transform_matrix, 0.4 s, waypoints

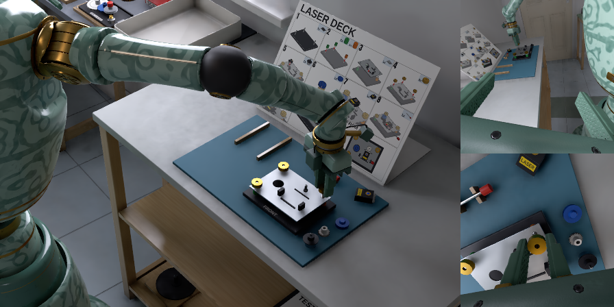R 222 -721 77, 1 -1 -100, -68 -74 0, 23. L 392 42 256, -40 -89 -22, -80 45 -39, 110. Base. Camera -965 -903 1195, 72 24 -65, 32 -95 0
right matrix: 0.736 -0.677 0.007 0.222 -0.677 -0.736 -0.006 -0.721 0.009 -0.001 -1.000 0.077; gripper: 0.023
left matrix: -0.445 -0.803 -0.396 0.392 -0.019 0.451 -0.892 0.042 0.895 -0.390 -0.216 0.256; gripper: 0.110
base: 0.000 0.000 0.000

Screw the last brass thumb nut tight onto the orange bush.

right matrix: 0.738 -0.675 0.005 0.222 -0.675 -0.738 -0.002 -0.721 0.005 -0.002 -1.000 0.076; gripper: 0.000
left matrix: -0.446 -0.803 -0.396 0.392 -0.019 0.451 -0.892 0.042 0.895 -0.390 -0.217 0.256
